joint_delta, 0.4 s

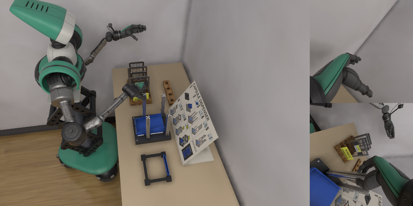R joints 28 72 -20 121 98 -60 -72, 452 -217 238, 53 4 -84, -8 100 0, 15, tips 16 30 124, 24 61 125, 6 59 125, -10 43 56, -22 41 51. L joints -1 6 14 138 22 -38 66, 499 252 374, 80 -59 -5, -58 -76 -29, 96, tips 15 12 123, 21 -106 124, 4 -106 125, -13 -107 122, -28 -104 102. Torso joints 317. Base. Camera 332 -1114 1209, 14 65 -75, 98 -18 3

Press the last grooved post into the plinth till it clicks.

R505501503502503495504485t501512497i499494498m500495498r500500500l501499501 B500500500
